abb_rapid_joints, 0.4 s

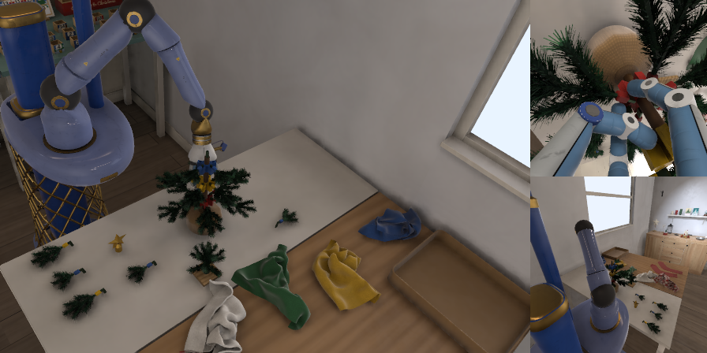R joints -63 37 -16 116 -29 26 103, 411 269 134, 34 -18 -92, 83 -41 38, 29, tips 0 28 103, 17 9 147, -17 10 147. Torso joints 576. Base. Camera 1255 -392 1211, -48 55 -68, 66 74 13
MoveAbsJ [-63.1,37.4,-16.2,116.0,-29.4,26.0,103.4], vmax, fine, tool0;
g_MoveTo 28.6;
Set_thumb [0.0,28.3,102.5];
Set_index [16.9,9.5,146.6];
Set_middle [-16.6,9.5,146.6];
Set_torso [575.6];
Set_base [0.0,0.0,0.0];

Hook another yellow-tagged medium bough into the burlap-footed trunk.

MoveAbsJ [-72.0,34.0,-20.7,117.6,-32.2,30.7,109.0], vmax, fine, tool0;
g_MoveTo 28.4;
Set_thumb [0.0,28.2,102.7];
Set_index [17.5,9.1,146.9];
Set_middle [-16.6,9.7,146.5];
